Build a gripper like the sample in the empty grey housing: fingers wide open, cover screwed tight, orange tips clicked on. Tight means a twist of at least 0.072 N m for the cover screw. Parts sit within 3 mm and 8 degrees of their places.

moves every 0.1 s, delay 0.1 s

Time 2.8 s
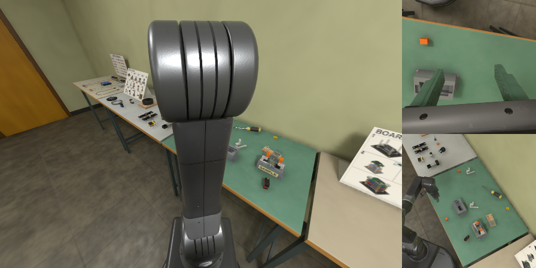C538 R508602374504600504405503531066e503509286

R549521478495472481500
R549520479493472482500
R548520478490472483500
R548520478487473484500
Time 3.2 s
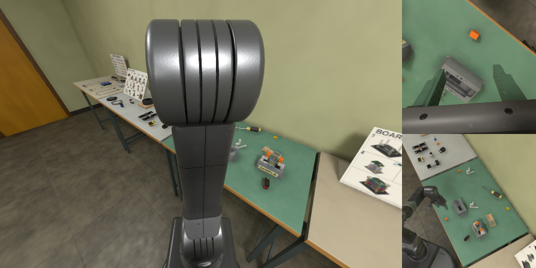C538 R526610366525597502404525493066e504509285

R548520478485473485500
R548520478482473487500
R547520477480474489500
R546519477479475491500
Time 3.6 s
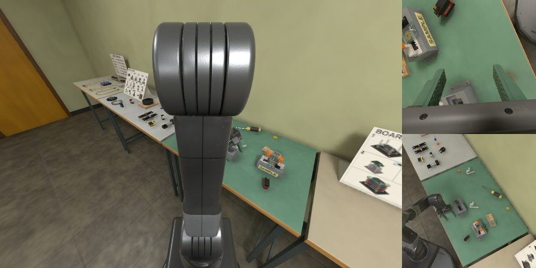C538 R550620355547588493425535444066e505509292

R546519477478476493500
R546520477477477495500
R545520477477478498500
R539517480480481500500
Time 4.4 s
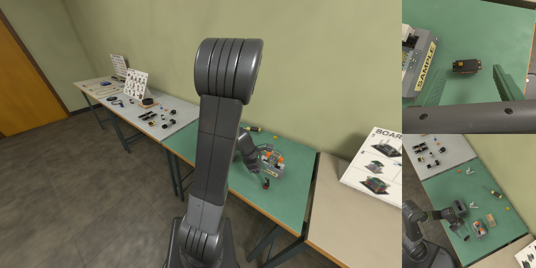C538 R578633341559578478466499406066e515513309

hold
R505508499502500503500
R511517499503500507500
R513520499504500508500
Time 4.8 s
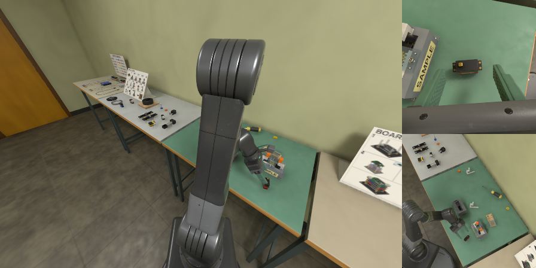C538 R580635341556580480466500406066e517513310

R511518498504500507500
R510515497502500505500
R508512497
R504506498
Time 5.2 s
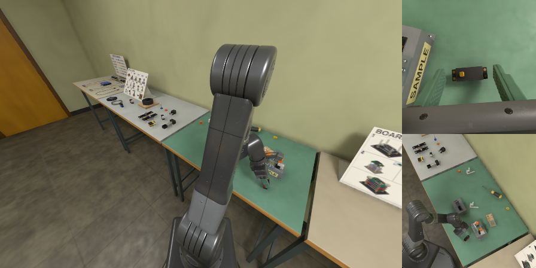C538 R585643340548586483466500406066e523515314

hold
hold
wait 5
R499499499500500500460
R499499499500500500460
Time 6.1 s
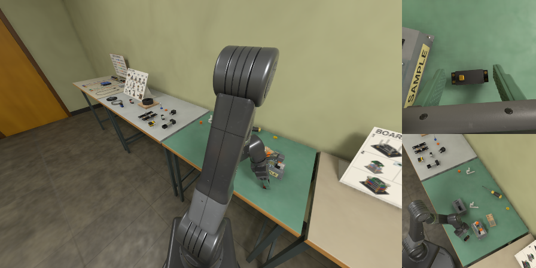C538 R585644340548586483466500406066e524516315

R499500499500500500460
hold
hold
R499499500500500499460
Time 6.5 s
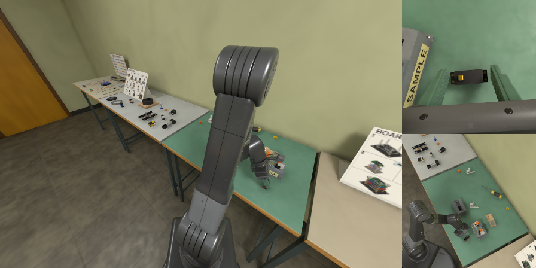C538 R585644340548586483466500406048e525516315

R499499500500500499490
R500500500500500500490
R499494501501499500490
R497484503502497499500
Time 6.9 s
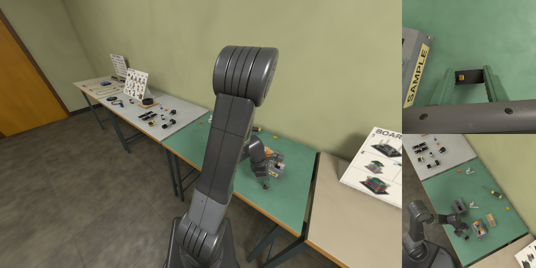C538 R585644340549586483466500406039e525516315

R490475510504491499500
R480470523505482499500
R471471533504475500500
R465476538502471500500
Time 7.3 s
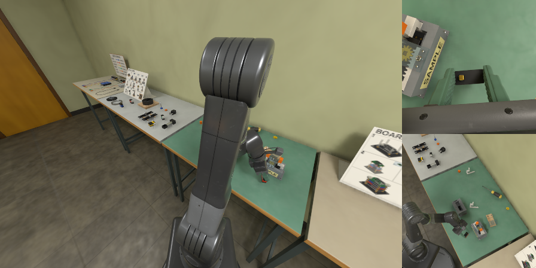C538 R581634345551586495480506402039e516512305

R462481540501470500500
R461484541501469500500
R461487542500469500500
R460490542500470499500
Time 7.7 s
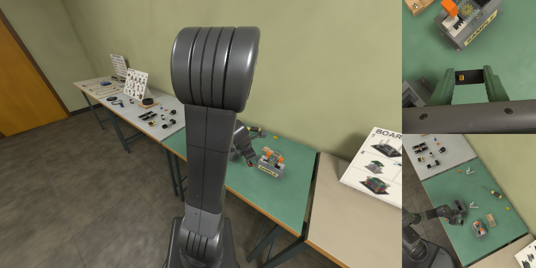C538 R565625362549585519524507403039e508509295

R459494542499470498500
R459498542498470498500
R464505537497474499500
R473514526497481499500
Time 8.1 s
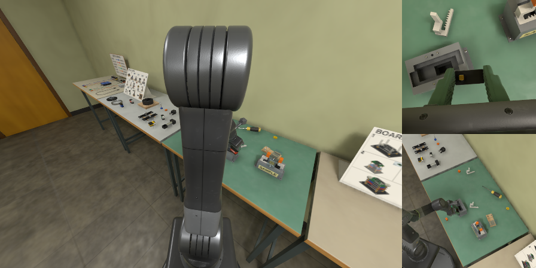C538 R547622380539585537564504423039e506509296

R484515515497489499500
R494508506499495500500
hold
R500500499500500500500
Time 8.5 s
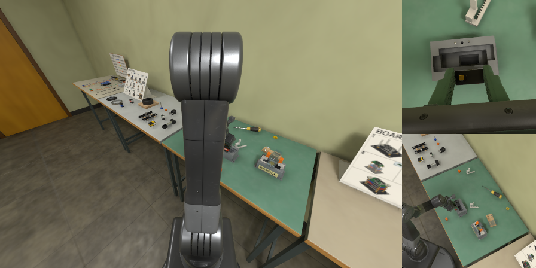C538 R540627388532586540578500437039e506511303

hold
hold
R506503508
R513507516
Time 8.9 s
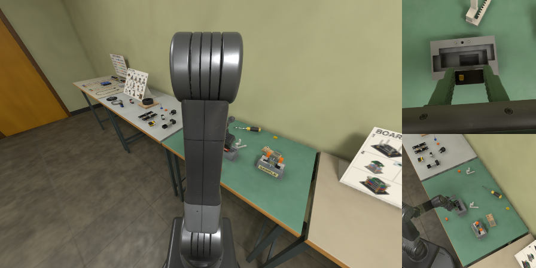C538 R540627388532586540578500437039e506511303

R514511517
R511512513
R506511507
R502511502
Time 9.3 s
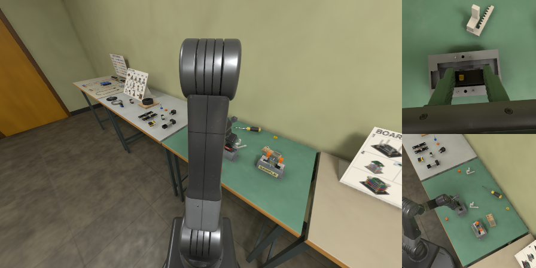C538 R545632394532586540578500437039e508513313

R500511500
R500510499
R499506499
hold
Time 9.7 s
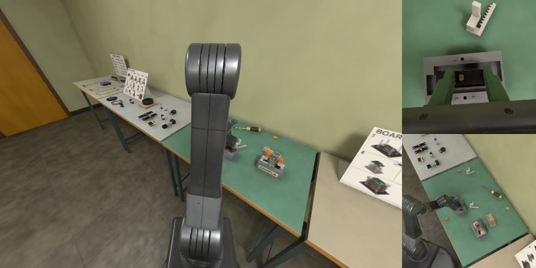C538 R545637395532586540578500437039e510515318

hold
R500505500
R500511500
R500513500
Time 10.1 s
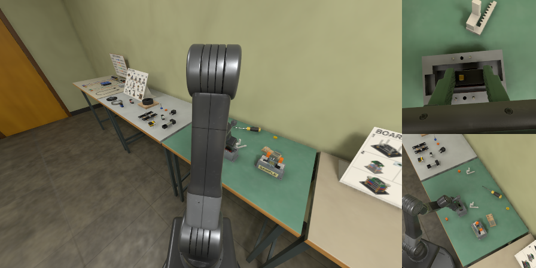C538 R545639395533586540578500437039e511516321

R500512499
R500508499
hold
hold
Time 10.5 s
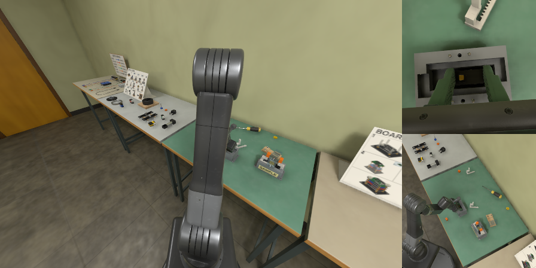C538 R545643395533586540578500437039e513517323

R500500499500500500510
R500500499500500500506
hold
hold
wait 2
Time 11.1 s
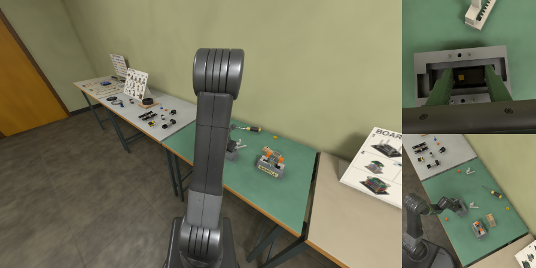C538 R545643395533586540578500437045e513517323

hold
hold
R500490500501500500500
R504480502502500499500
R517474507503502497500
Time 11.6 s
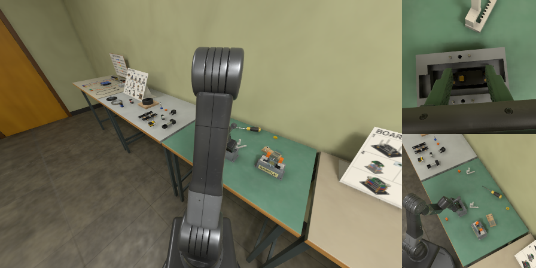C538 R546640395533585541578501437045e512517322

R532473513504504496505
R543480516503505497500
R547487517501505497500
R548493518499505497500
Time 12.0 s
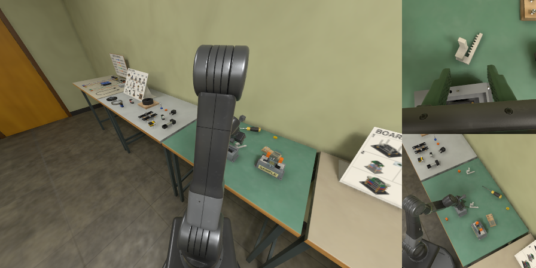C538 R563630403539582542573500432050e515517321

R548497519499505497500
R549500519499505498500
R549502518499505499500
R548504518499504499500
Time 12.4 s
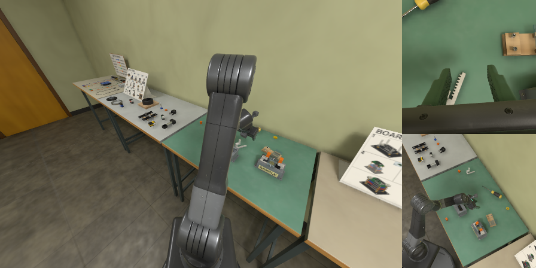C538 R582630410544581538569497428050e521521328

R548505518499503499500
R548506518499502500500
R547507518500502500500
R546509518501502500500
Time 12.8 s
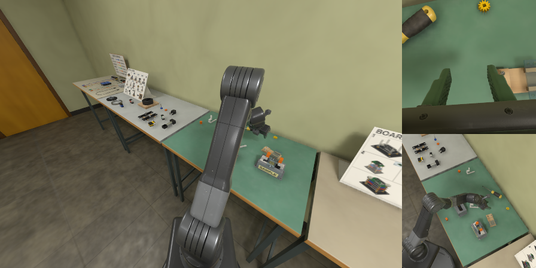C538 R603633418545582535566496425050e531529338

R546510517
R545511518501500501500
R543513518502499501500
R537512515502499500500
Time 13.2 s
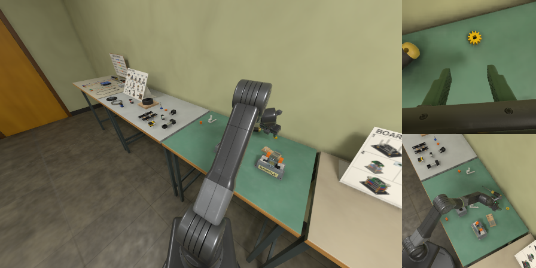C538 R623638427544583536565498424050e543540347

R529510511502499500500
R516505506
hold
hold
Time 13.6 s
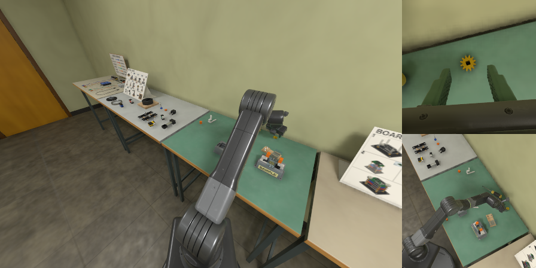C538 R633642431543582538566500425050e551550352

hold
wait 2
R503506503
R507512507
R508515508500499500500
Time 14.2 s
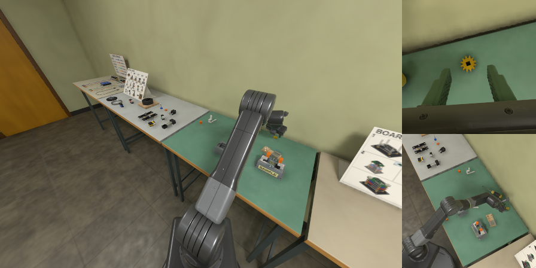C538 R634643432543582538566500425050e552551352

R507512507
R506510505
R504508504
R502504502
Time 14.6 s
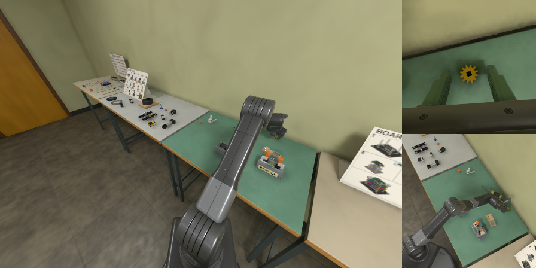C538 R637650435543582538567500426050e554557356

hold
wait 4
R499498499
hold
hold
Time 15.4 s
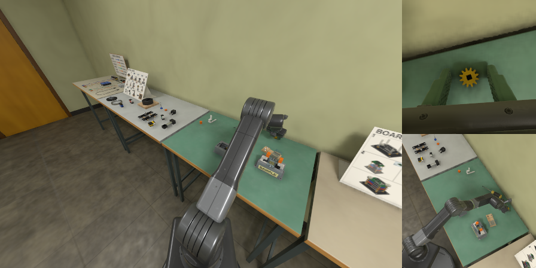C538 R638651436543582538567500426050e555559356

hold
R499499499500500500460
R499499499500500500460
R499499499500500500460
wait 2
R499498499501500500466
hold
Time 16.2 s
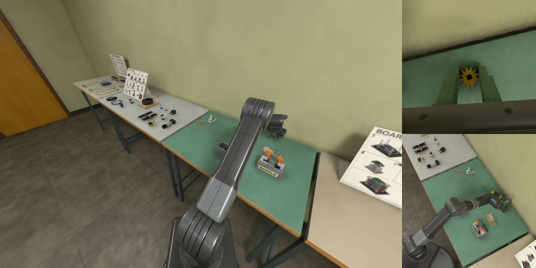C538 R638651436543582538567500426026e555559356

hold
R498494499
R496485498500501499500
R488476494500503499500
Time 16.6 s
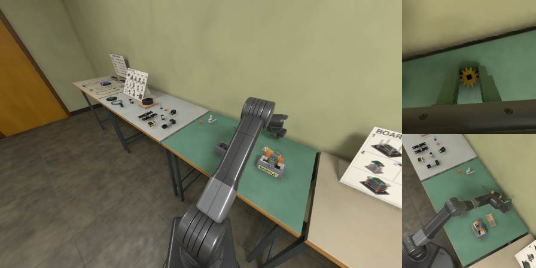C538 R638649436543582539567500426026e554557355

R475471489500504500500
R463473484499505501500
R457478481499505501500
R455482480499505501500
